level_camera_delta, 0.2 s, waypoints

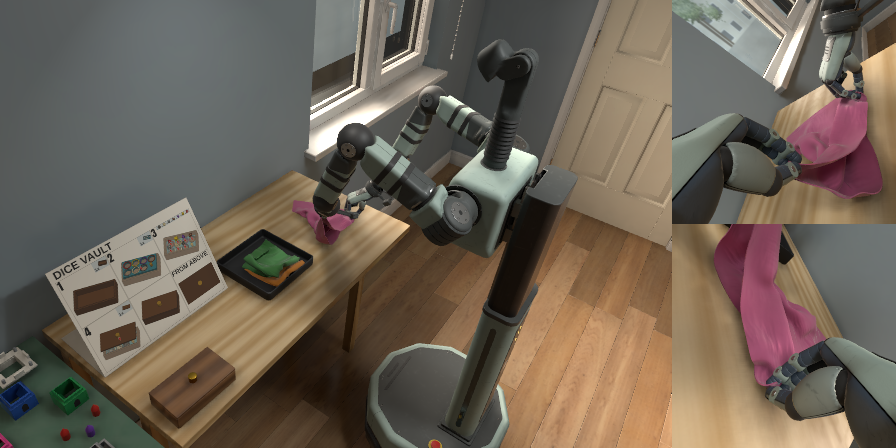R 152 1183 1555, -7 100 -2, -100 -7 0, 0, tips 14 36 103, 19 44 104, 4 42 103, -8 36 47. L 42 1068 1397, -4 97 24, 11 25 -96, 0, tips 13 -37 102, 19 -45 105, 6 -44 104, -9 -36 47. Base. Camera 1194, 5 62 79, 100 -8 0

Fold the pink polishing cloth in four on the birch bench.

R501495501500502500500t501511496i499493498m500496498r500499501 L500497500500499499500t501490496i499505498m500506497r500500500
